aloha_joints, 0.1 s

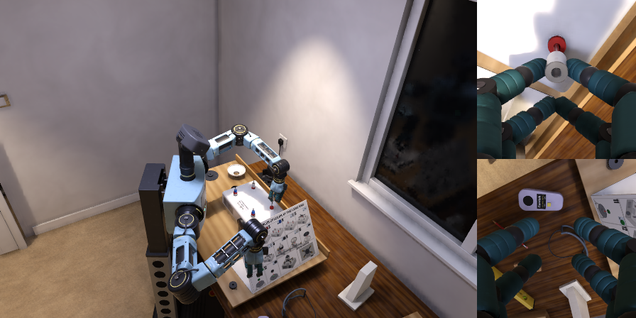R joints 93 91 -65 124 106 -112 -61, 333 -371 399, 0 0 -100, -12 99 0, 27, tips 19 -22 131, 19 22 131, -19 22 131, -19 -22 131. L joints 99 45 -103 99 -84 84 113, 485 190 250, -2 2 -100, 50 87 0, 11, tips 19 14 130, 19 -14 130, -19 -6 128, -19 5 128. Torso joints 756. Base. Camera 242 -1263 1607, 2 80 -60, 100 -1 3
[1.725, 0.782, -1.803, 1.721, -1.473, 1.459, 1.970, 0.10, 0.019, 0.014, 0.130, 0.019, -0.014, 0.130, -0.019, -0.006, 0.128, -0.019, 0.005, 0.128, 1.622, 1.595, -1.143, 2.167, 1.849, -1.962, -1.062, 0.25, 0.019, -0.022, 0.131, 0.019, 0.022, 0.131, -0.019, 0.022, 0.131, -0.019, -0.022, 0.131, 0.756, 0.000, 0.000, 0.000]

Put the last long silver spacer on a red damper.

[1.696, 0.778, -1.818, 1.719, -1.496, 1.427, 1.973, 0.00, 0.019, -0.001, 0.124, 0.019, 0.010, 0.118, -0.019, 0.008, 0.120, -0.019, -0.009, 0.120, 1.622, 1.595, -1.143, 2.168, 1.849, -1.962, -1.062, 0.25, 0.019, -0.021, 0.131, 0.019, 0.022, 0.131, -0.019, 0.022, 0.131, -0.019, -0.021, 0.130, 0.756, 0.000, 0.000, 0.000]
